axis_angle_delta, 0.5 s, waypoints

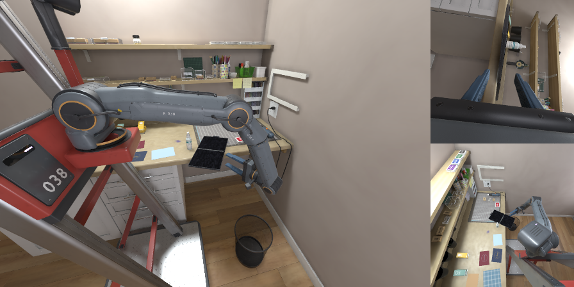R 495 189 810, -54 84 0, 1 1 100, 62. Camera 262 -495 1351, 19 84 -51, 97 -22 -1

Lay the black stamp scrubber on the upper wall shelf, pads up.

position: 0.1 0.1 0.0; rotation: 0.00 0.89 0.46 0.3; gripper: 5.9
